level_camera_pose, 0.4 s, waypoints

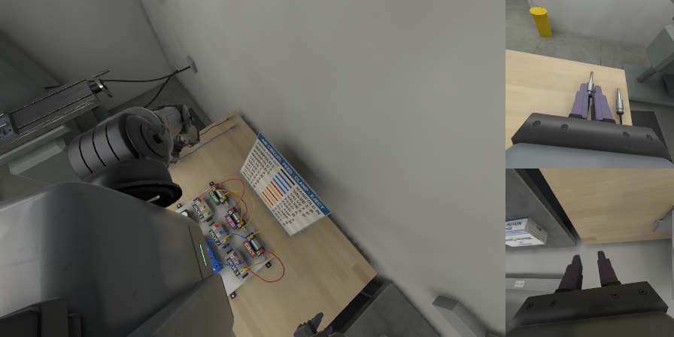R 233 748 -260, 63 73 26, -53 16 83, 31. L -499 925 371, -66 58 -48, -59 0 81, 12. Base. Head 68 69. Camera 964, 0 93 36, 100 0 0
R558687185563573526447516583031 L375731343434558452441500581012 B500500500 E500500

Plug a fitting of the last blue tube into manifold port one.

L364718330452559435444537574000
